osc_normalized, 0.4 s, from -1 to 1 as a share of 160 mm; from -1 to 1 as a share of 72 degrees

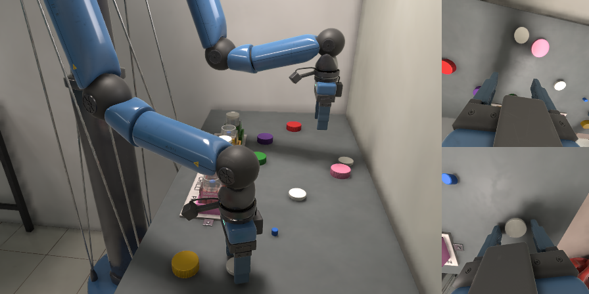R 484 -235 19, -1 0 -100, 66 -75 0, 64. L 496 274 142, 0 0 -100, 36 -93 0, 72. Base. Camera 725 -688 541, -46 76 -45, 86 50 -2

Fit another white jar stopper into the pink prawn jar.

[0.000, 0.000, 0.000, 0.000, 0.000, 0.000, 0.37, 0.000, 0.000, 0.000, 0.000, 0.000, 0.000, -0.53, 0.000, 0.000, 0.000]
